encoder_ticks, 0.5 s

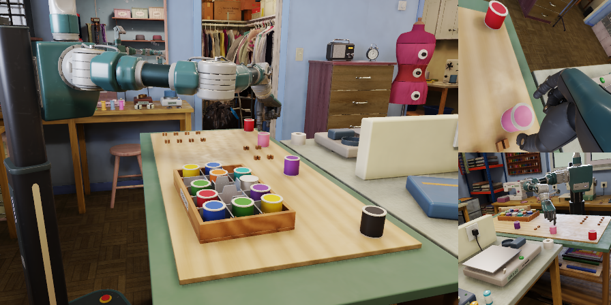R joints 85 55 -86 85 80 -54 12, 652 -248 92, -1 0 -100, 94 33 -1, 40, tips 15 9 124, 15 84 125, 6 43 74, -10 41 66, -21 40 59. Torso joints 688. Base. Camera -282 -1132 369, 63 72 -29, 76 -65 1
3018,2677,1068,3013,2959,1433,2190,40,15,9,124,15,84,125,6,43,74,-10,41,66,-21,40,59,688,0,0,2048

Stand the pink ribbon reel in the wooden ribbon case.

2997,2676,1044,3008,2947,1478,2195,40,15,9,124,15,84,125,7,43,74,-10,41,66,-22,40,58,689,0,0,2048
